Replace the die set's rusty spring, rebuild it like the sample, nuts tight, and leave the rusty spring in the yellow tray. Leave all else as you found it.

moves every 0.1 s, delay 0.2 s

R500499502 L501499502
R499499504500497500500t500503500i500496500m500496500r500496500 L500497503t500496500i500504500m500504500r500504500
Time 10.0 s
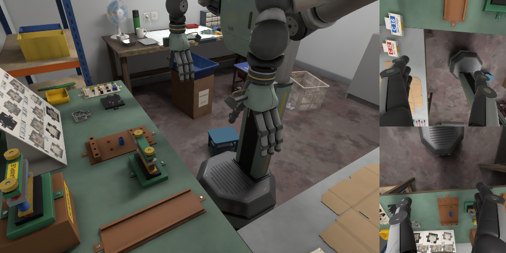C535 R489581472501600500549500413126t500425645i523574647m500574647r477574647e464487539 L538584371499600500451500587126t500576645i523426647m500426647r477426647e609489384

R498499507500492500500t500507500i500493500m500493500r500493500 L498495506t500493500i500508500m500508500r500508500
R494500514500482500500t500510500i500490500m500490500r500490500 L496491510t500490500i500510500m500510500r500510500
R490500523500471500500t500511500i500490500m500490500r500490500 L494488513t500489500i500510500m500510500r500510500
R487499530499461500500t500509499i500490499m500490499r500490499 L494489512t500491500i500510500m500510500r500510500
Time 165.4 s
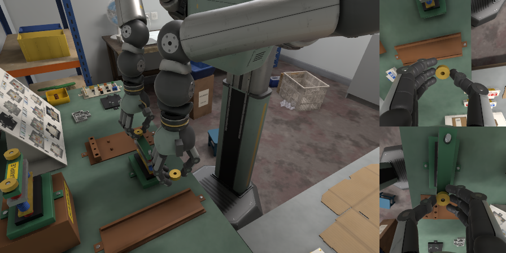C535 R457610408497600498421496439022t500481644i523512644m500520647r477511644e448480461 L490601351496600499597504525026t500522645i523480647m500479647r477480647e562504345

R497499499499554500500t500519492i500501501m500479493r500501501e464533507
R496499500500560500500t500516494i500503502m500482495r500503502
R497499501500560500500t500513495i500504502m500484495r500504502
R498499502500561501500t500512496i500505502m500486496r500505502
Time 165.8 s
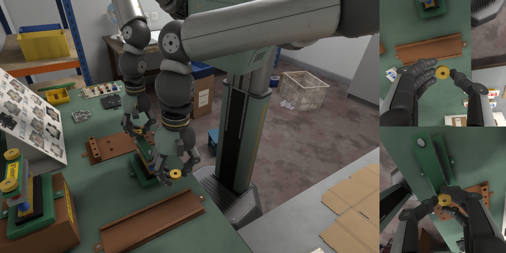C535 R457610408496600499401496487022t500483643i523505642m500522647r477504641e439488463 L490601351496600499597504525026t500522645i523480647m500479647r477480647e562504345

R498499502500560500500t500509497i500505502m500487497r500505502
R498500503500560500500t500508497m500488497
R499500503500560500500t500507497i500503501r500503501
R499500503500559500500t500507498i500503501r500503501
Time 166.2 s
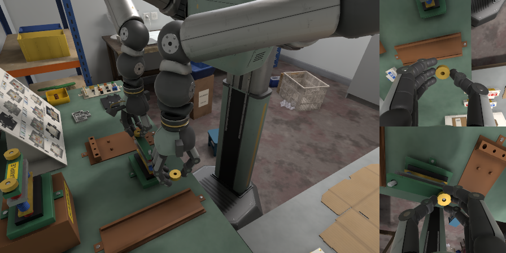C535 R457610407497600503428496569023t500482644i523510644m500522647r477508644e433496463 L490601351496600499597504525026t500522645i523480647m500479647r477480647e562504345

R500500503500559500500
R500500502500559500500t500510497i500501500m500488496r500501500e492514503
R501500502500558500500t500511496i500499499r500499499e494510503
R501500502499559501500m500487496
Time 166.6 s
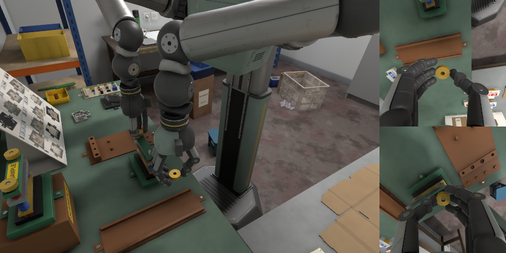C535 R456610408501600504510496599023t500480645i523513645m500520647r477512645e428504465 L490601351497600499597504525026t500522645i523480647m500479647r477480647e562504345

R501500502499559500500t500511496i500498500r500498500
R501500502500558500500t500512496e492515505
R501500502500559500500t500513495i500498500m500486496r500498500
R502500501499559500500t500512496i500499500r500499500e495506505
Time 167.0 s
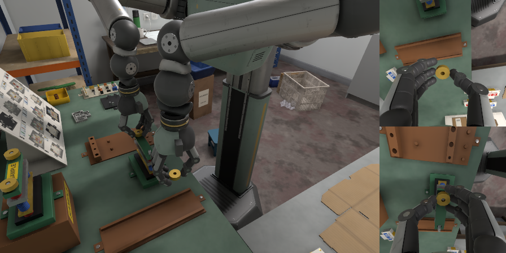C535 R456610408503600502583496555023t500480645i523512644m500520647r477511644e424510468 L490601351496600499597504525026t500522645i523480647m500479647r477480647e562504345

R501500501499560500500t500511496m500488497e497501504
R501500501500559500500t500509497i500501500m500489497r500501500
R502500501500558500500t500508498i500502501m500489497r500502501e497510501
R501500500499557500500t500507498m500490497e500501500
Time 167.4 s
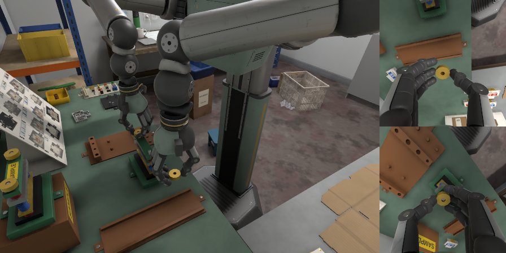C535 R456610408504600499595496470023t500480645i523511645m500521647r477510644e421512470 L490601351497600499597504525026t500522645i523480647m500479647r477480647e562504345

R501500500499557500500i500502501m500489497r500502501e501499499
R501500500499557501500t500506498i500502500m500491497e502500497
R501500500500556500500t500505498i500502500r500502500e503497496
R500500500500556500500m500490497e504496495
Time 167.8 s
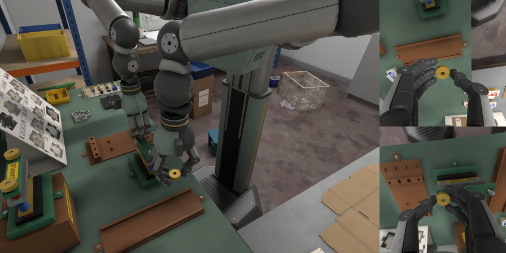C535 R456610408502600496537496407023t500480645i523513645m500521647r477511645e421514471 L490601351497600499597504525026t500522645i523480647m500479647r477480647e562504345

R500500501499552500500t500504499m500493498r500501500
R500500501499536501500t500502500i500499500m500498500r500499500e501504497
R500500501500518500500t500501500i500499500m500501500r500499500
R500500501500502500500t500499500i500501500m500501500r500500501
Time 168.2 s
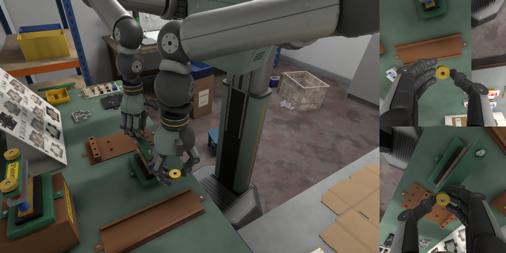C535 R457610408498600496458496409023t500479645i523514645m500520647r477513645e422513470 L490601351496600499597504525026t500522645i523480647m500479647r477480647e562504345

R500500501500488500500m500501500r500501500
R499499501500467500500t500499500i500502500m500502500r500502500
R499499502500449500500t500497500i500504500m500504500r500504500e501489503
R500499502500442500500t500494499i500509500m500506499r500510500
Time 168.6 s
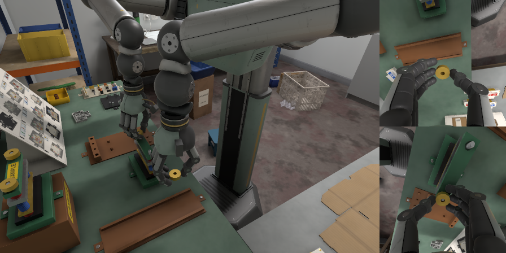C535 R457610408498600497451496413026t500477645i523515645m500521647r477513646e422514469 L490601351497600499597504525026t500522645i523480647m500479647r477480647e562504345

R500499501500441500500t500494499i500509501m500504499r500511501
R500499501500441500500t500497500m500501500e504489499
R500499501500441500500t500499500
R500499501500441500500t500501500m500499500e507487496
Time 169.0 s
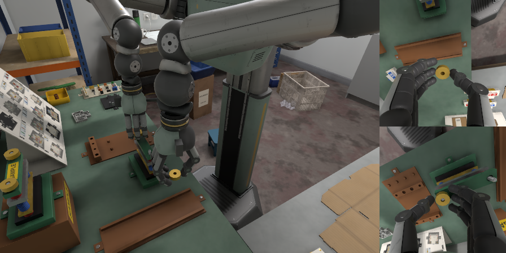C535 R456610408501600496531496405036t500473645i523522646m500526647r477520646e422509470 L490601351497600499597504525026t500522645i523480647m500479647r477480647e562504345

R500499502501441500500i500501500
R500499501501441500500r500501500
R500500501500440500500e512486492
R500499501500440500500
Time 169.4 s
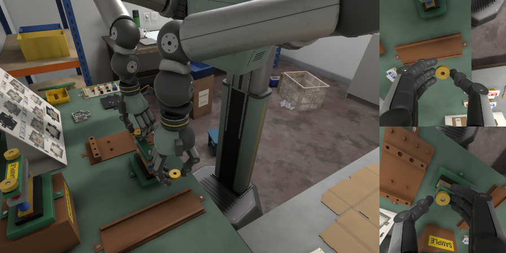C535 R456610408504600499593496464036t500472645i523525646m500526647r477525647e425503469 L490601351496600499597504525026t500522645i523480647m500479647r477480647e562504345

R500498501500442500500
R501499501500441499500e516486491
R500499501500440500500
R500499501500441500500
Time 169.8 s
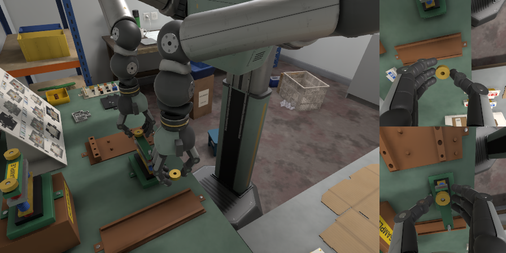C535 R456610408503600502586496550036t500472645i523525646m500525647r477525647e430497466 L490601351497600499597504525026t500522645i523480647m500479647r477480647e562504345

R501499501500441500500e518486491
R501499501500441500500
R501499502500441500500e510494495
R500499502500441500500e500502498
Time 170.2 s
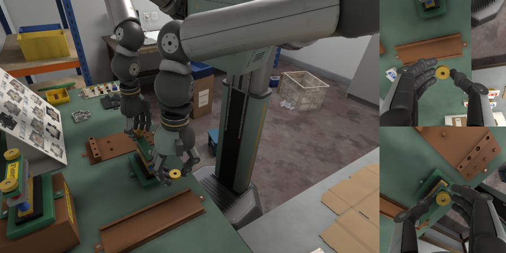C535 R456610408501600504515496599036t500472645i523525646m500525647r477525647e438490462 L490601351497600499597504525026t500522645i523480647m500479647r477480647e562504345

R500499502500441500500
R500499502500441500500e502499499
R500499502500441500500
R500499501500441500500
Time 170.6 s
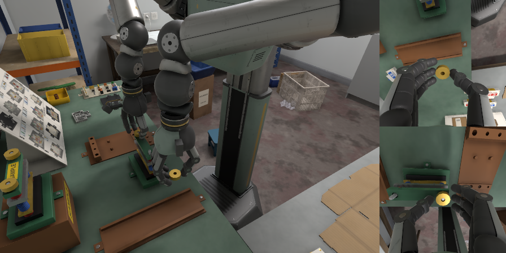C535 R457610408497600503432496573036t500472645i523525646m500525647r477525647e441487461 L490601351497600499597504525026t500522645i523480647m500479647r477480647e562504345

R500499501500442500500
R501499502500442500500
R500499502500445500500t500502500i500498500m500497500r500498500
R499499501500462500500t500505500i500496500m500495500r500495500
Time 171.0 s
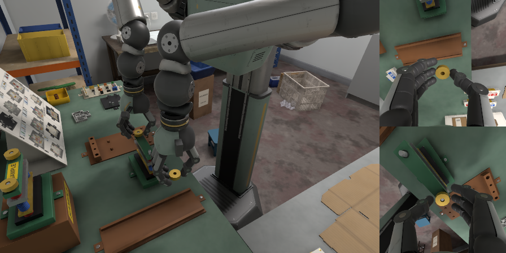C535 R457610408496600500400496493036t500472645i523525646m500525647r477525647e445484461 L490601351497600499597504525026t500522645i523480647m500479647r477480647e562504345

R500500502500480500500i500496500m500495500
R501500502500492500500t500505500i500496500m500495500r500495500
R500499501t500499500i500496500m500495500r500495500
Rt500499500i500496500m500499500
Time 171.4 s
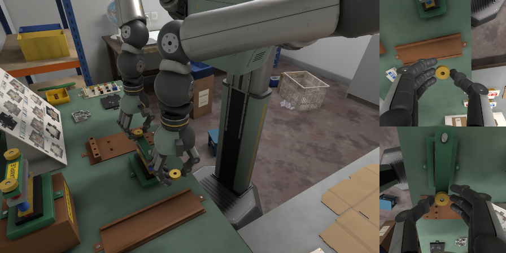C535 R457610408497600498421496439029t500475645i523522646m500522647r477522647e448480461 L490601351496600499597504525026t500522645i523480647m500479647r477480647e562504345

Rt500510497i500497499m500495498r500496499
R500500502500502500500t500525490i500491497m500488496r500490496
R500499502500506500500t500526489i500490496m500487495r500490496
R499499501499515500500m500486495
